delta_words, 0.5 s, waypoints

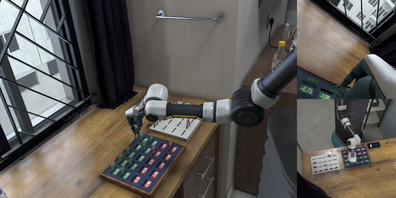R -115 677 934, -5 100 4, -78 -7 62, 0, tips 15 38 124, 17 52 126, 6 44 67, -10 41 59, -22 40 53. Base. Camera 1531, -4 50 87, 100 9 0

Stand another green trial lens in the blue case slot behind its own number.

R left 7 down 25 near 8 tipaway 0t501506498i501493497m500500500r500500500l500500500 B500500500
